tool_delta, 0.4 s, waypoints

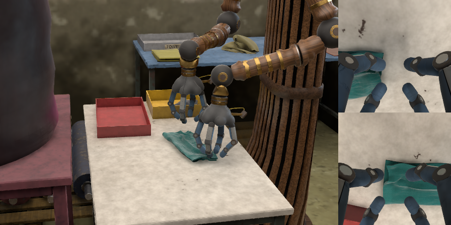R 86 716 1867, 0 100 0, -33 0 -94, 59, tips 0 -39 179, 39 0 179, 0 39 179, -39 0 179. L 174 757 1615, -8 98 -17, 91 0 -41, 49, tips 0 35 178, 34 0 177, 0 -34 177, -34 0 177. Base. Camera 808, 0 35 94, 100 -1 0

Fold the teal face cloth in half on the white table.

R500500500500500500501t500500500i500500500m500499500r501500500 L496489502493507505488t500498501i498500502m500502502r501500502 B500500500
